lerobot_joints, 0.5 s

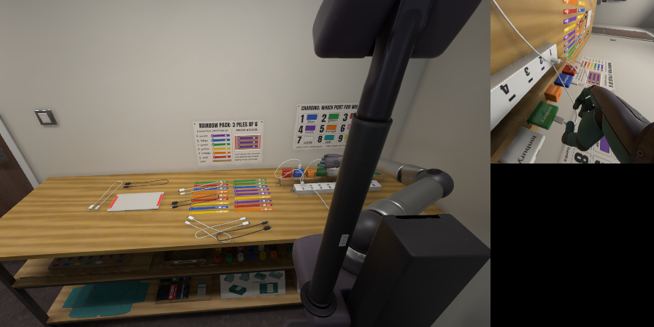R joints 61 85 71 71 -10 35 -151, 726 -139 142, 84 4 -54, -4 100 0, 15, tips 18 26 106, 17 68 108, 6 43 74, -10 40 66, -21 39 60. Torso joints 720. Base. Camera -368 342 823, 85 -2 -52, -2 -100 0
{"j1.pos": 60.8, "j2.pos": 85.0, "j3.pos": 70.8, "j4.pos": 71.2, "j5.pos": -9.7, "j6.pos": 35.0, "j7.pos": -151.3, "grip.pos": 16, "thumb_x.pos": 17.6, "thumb_y.pos": 25.8, "thumb_z.pos": 106.0, "index_x.pos": 17.0, "index_y.pos": 68.3, "index_z.pos": 107.9, "middle_x.pos": 5.9, "middle_y.pos": 43.4, "middle_z.pos": 73.9, "ring_x.pos": -9.8, "ring_y.pos": 40.5, "ring_z.pos": 66.0, "little_x.pos": -21.2, "little_y.pos": 39.3, "little_z.pos": 59.7, "t1.pos": 720.4, "forward.pos": 0.0, "left.pos": 0.0, "turn_left.pos": 0.0}

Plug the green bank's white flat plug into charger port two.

{"j1.pos": 53.7, "j2.pos": 65.3, "j3.pos": 54.7, "j4.pos": 70.8, "j5.pos": -6.5, "j6.pos": 55.3, "j7.pos": -117.6, "grip.pos": 16, "thumb_x.pos": 17.6, "thumb_y.pos": 25.7, "thumb_z.pos": 106.0, "index_x.pos": 17.4, "index_y.pos": 68.8, "index_z.pos": 107.3, "middle_x.pos": 5.8, "middle_y.pos": 43.5, "middle_z.pos": 74.1, "ring_x.pos": -9.8, "ring_y.pos": 40.2, "ring_z.pos": 65.8, "little_x.pos": -21.7, "little_y.pos": 39.5, "little_z.pos": 59.3, "t1.pos": 720.3, "forward.pos": 0.1, "left.pos": -0.2, "turn_left.pos": 0.0}
